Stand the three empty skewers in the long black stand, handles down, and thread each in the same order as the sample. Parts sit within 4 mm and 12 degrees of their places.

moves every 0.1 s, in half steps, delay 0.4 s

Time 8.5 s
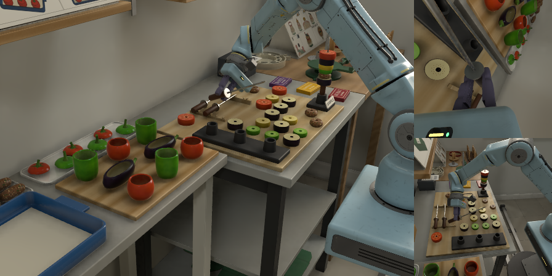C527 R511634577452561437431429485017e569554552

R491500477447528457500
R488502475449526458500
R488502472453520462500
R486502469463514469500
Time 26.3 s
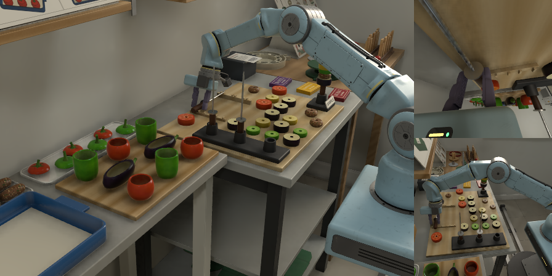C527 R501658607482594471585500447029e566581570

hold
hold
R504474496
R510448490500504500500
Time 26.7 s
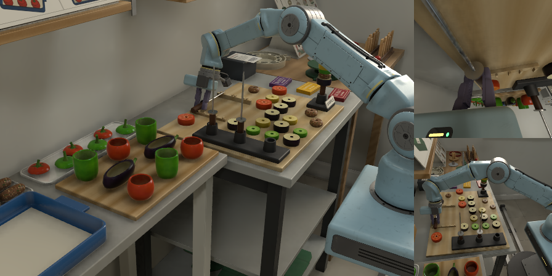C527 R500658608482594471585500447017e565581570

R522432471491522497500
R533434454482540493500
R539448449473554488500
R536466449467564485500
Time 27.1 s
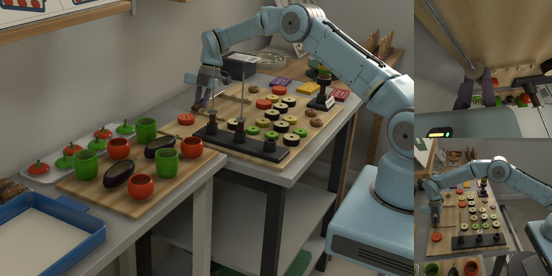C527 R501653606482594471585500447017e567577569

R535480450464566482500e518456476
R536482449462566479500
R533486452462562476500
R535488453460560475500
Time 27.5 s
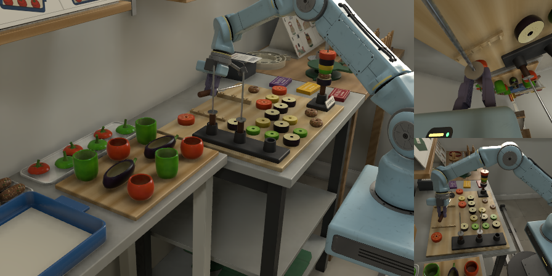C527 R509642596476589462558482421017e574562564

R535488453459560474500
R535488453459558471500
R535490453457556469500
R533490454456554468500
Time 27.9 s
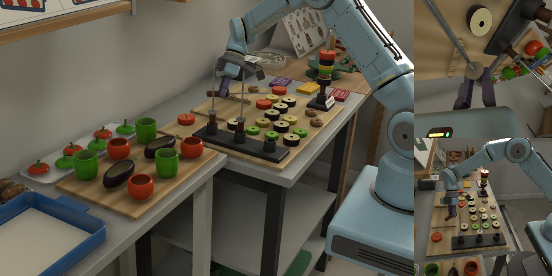C527 R516639586469581450511451413017e578554558

R535490456454552467500
R535492456454548464500
R536492457453546462500
R536492457451546461500
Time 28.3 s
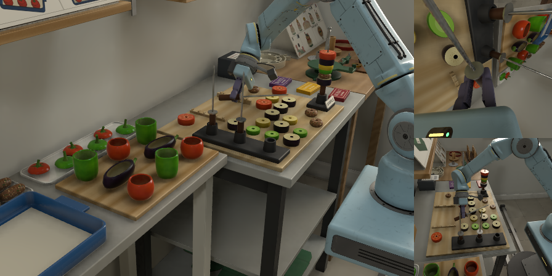C527 R523636577463572442469431434017e580550555

R538492456450544460500
R538494456449540458500
R535496456449536458500e494498492
R535496453449534455500
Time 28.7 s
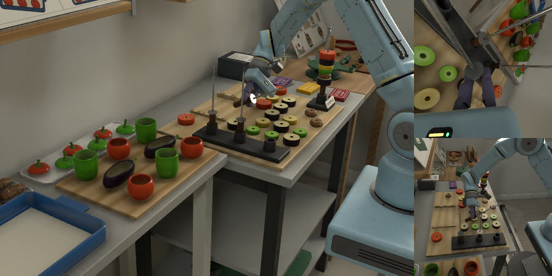C527 R532634566457559432429431485017e582545552

R532498447449532455500
R529500445450528457500
R522502438459522465500
R512504433471514475500
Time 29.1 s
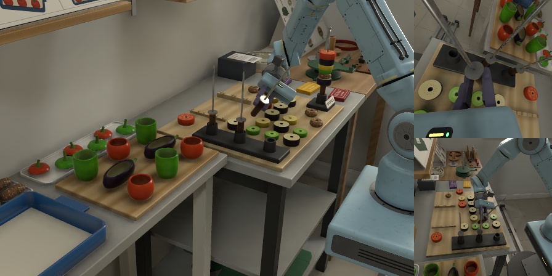C527 R540633556453546424413461530017e582544549

R502506446486506486500
R494506466
R496504484
hold
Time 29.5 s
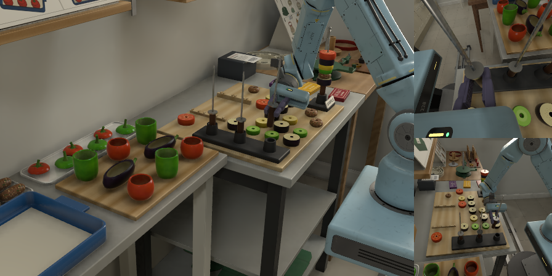C527 R544634543450535420415497552017e580543547

R500500500
hold
hold
hold
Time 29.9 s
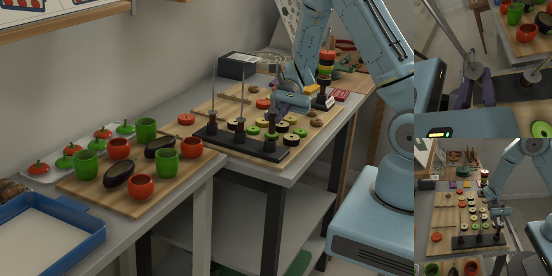C527 R544634538451534420415500552017e578543545

R499510501
R499522504
R499524504
R499518501
R500520500
R500526500
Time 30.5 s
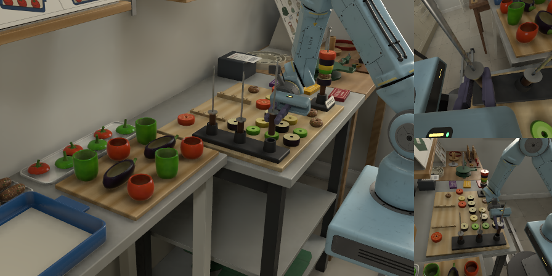C527 R543637539451534420415500552017e577545546

R500530500
R500528500
R500522500
R499514501
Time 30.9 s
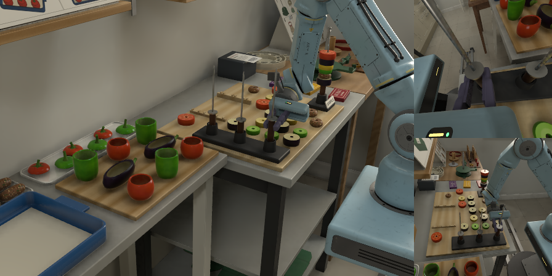C527 R543642539451534420415500552017e575548549

R500508500
hold
R500500500
hold
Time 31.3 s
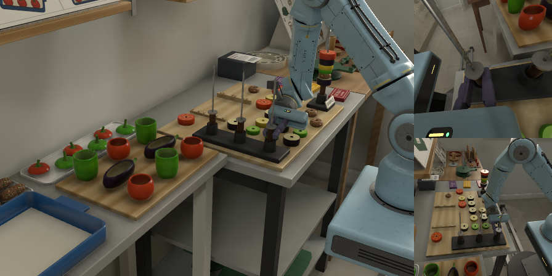C527 R543647539451534420415500552017e573552552

R500500500500500500512
hold
hold
hold
hold
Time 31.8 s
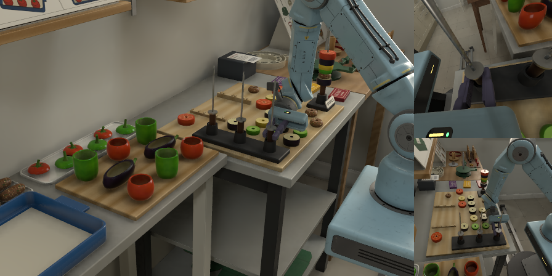C527 R543647539451534420415500552017e572552552

hold
R512492522
R522482544
R529478553507494499500
R529480551516488496525
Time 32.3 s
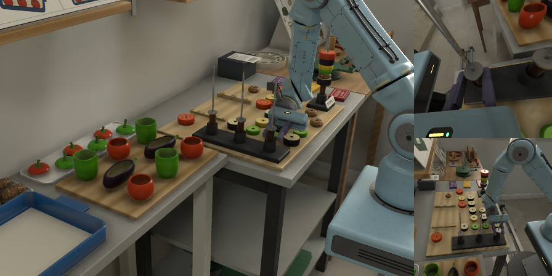C527 R543647539451534420415500552029e572552552

R523482539523484494500
R517486528527480493500
R514492520530476493500e493476465
R516492521528474491500
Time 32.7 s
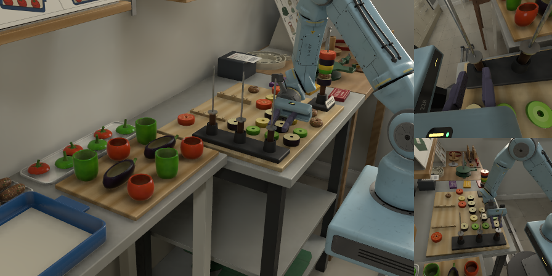C527 R549643549455540420413498549031e578549554

R516494521527474493500
R514498520527474493500
R516506515525474491500
R516514513524474490500
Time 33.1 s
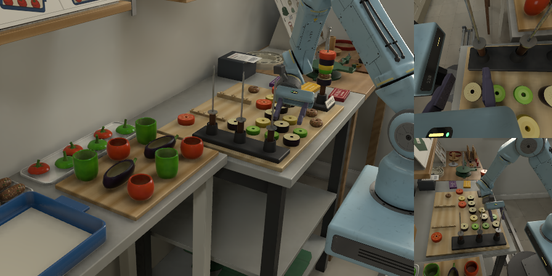C527 R553640555471558424405495532054e578544547

R513522507520478491500
R506528500515482493500
R504530496510488496500
R503528494506494497500
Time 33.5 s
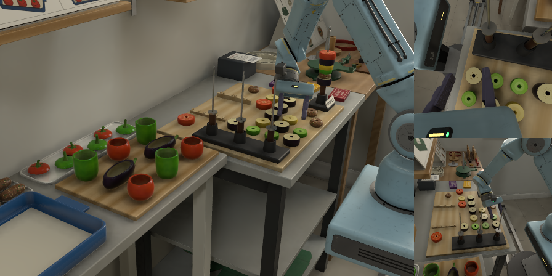C527 R556641558489573433401497512054e577542542

R501516496
hold
hold
hold
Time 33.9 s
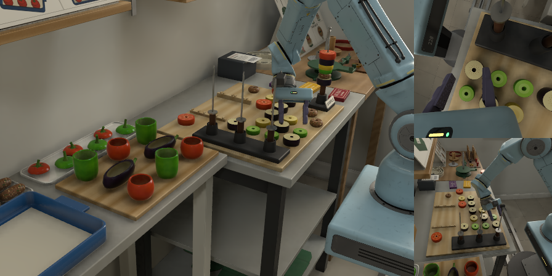C527 R557647558498579438400500503054e573543540

hold
R499524496
R497546492
R496548490
R500536492
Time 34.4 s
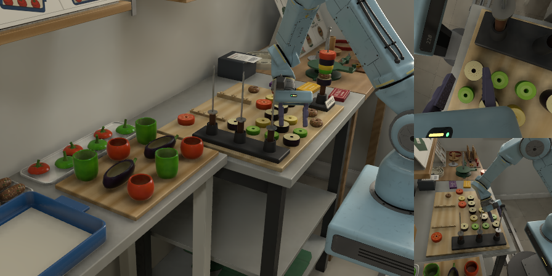C527 R557648558499579439400500503054e573544540

R500522494
R500510497
hold
hold
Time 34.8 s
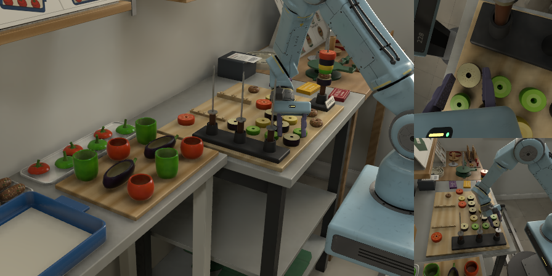C527 R556656556499579438400500502054e569548543

R500500500500500500488
hold
hold
R500500500500500500492
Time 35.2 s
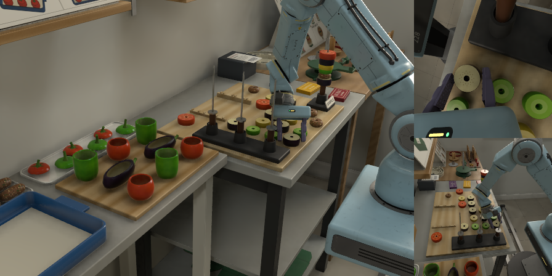C527 R557658555499579438400500503054e568549544

hold
hold
R499500501500500500505
hold
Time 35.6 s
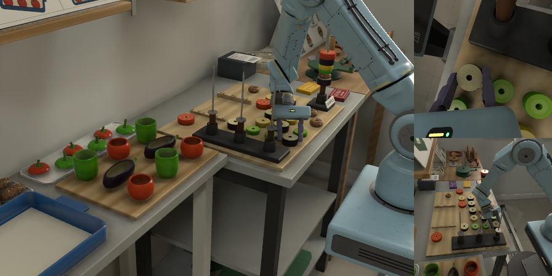C527 R557658555499579438400500503045e568549544

R500500500
hold
hold
hold
hold
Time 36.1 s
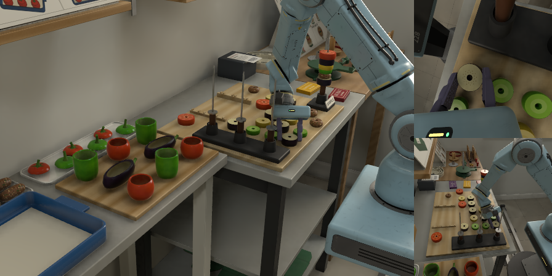C527 R556658555499579438400500503044e568549544

R500476500499502501500
R500450500
R497426500500510500500
R490412499500520500500
R487402496500528500500
R484400496500532500500
R480400495500534500500
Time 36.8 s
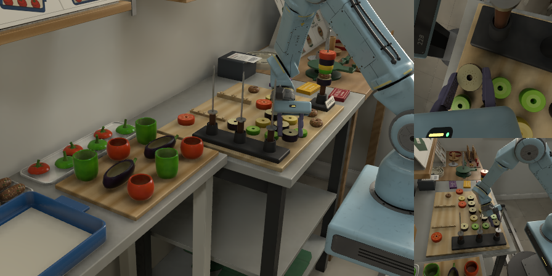C527 R556651555497579438400500504044e573543540

R479400493499534501500
R477402489499534501500
R476408485500532500500
R476422479500524500500
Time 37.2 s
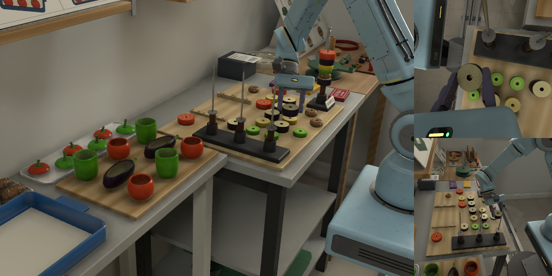C527 R553630555484579441403500526044e585531528

R479440476499516501500
R483462480
R488478483500502500500
R493490490
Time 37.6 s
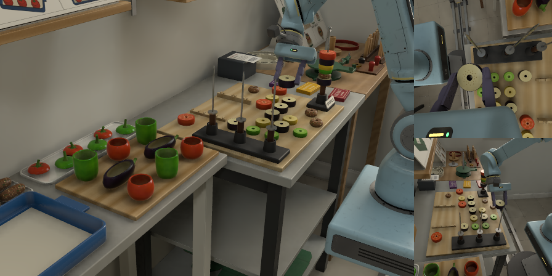C527 R548609552470579446412500548044e597524517

hold
hold
hold
hold
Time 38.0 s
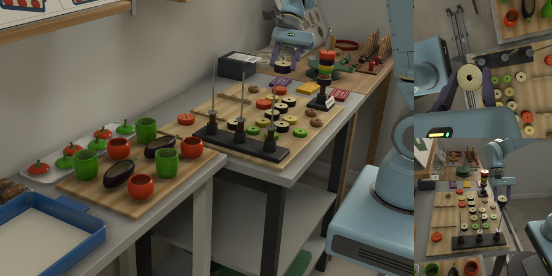C527 R545601548467579448415500553044e601522513

R488500483
R477502469
R478504468
R487506479
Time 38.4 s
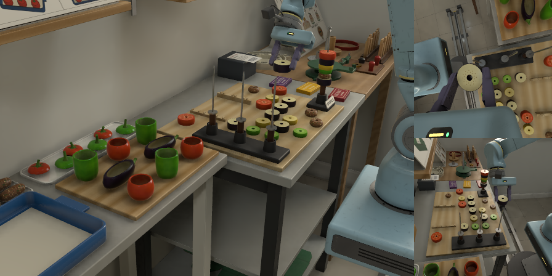C527 R545601548467579448415500553044e601522513

R493514490
R497526497
R500544500
R500556500
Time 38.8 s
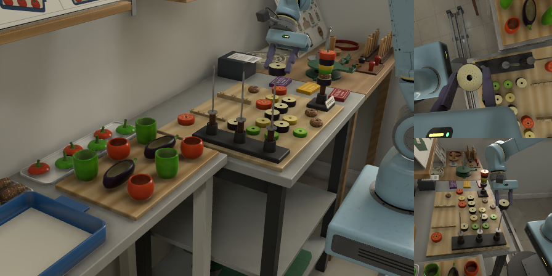C527 R541602542467579448415500553044e601522511

R500566500e458516515
R500574500
R499576499
R500574500
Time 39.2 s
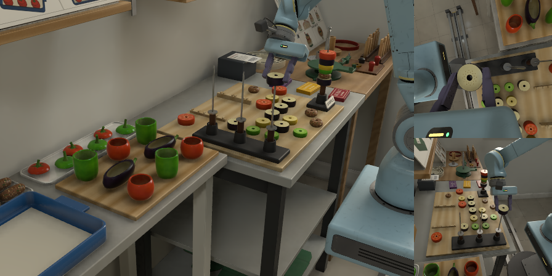C527 R541611541467578447415500553044e596523514

R501566499
R501556499
R500540500
R500528500
